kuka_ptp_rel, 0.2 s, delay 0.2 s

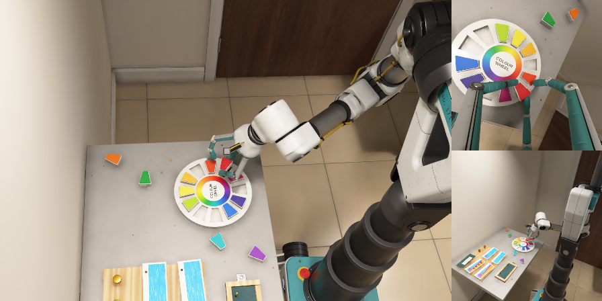R joints -11 27 -32 128 -5 -94 124, 388 -235 56, 35 -17 -92, 5 -98 20, 40, tips 0 -29 199, 20 11 198, -24 14 199. Torso joints 449. Base. Camera 510 485 1251, -9 -53 -84, -100 3 9

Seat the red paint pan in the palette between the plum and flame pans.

PTP_REL {A1 0.05, A2 -0.05, A3 -0.02, A4 -0.14, A5 -0.01, A6 0.07, A7 0.00}
GRIP(25.2)
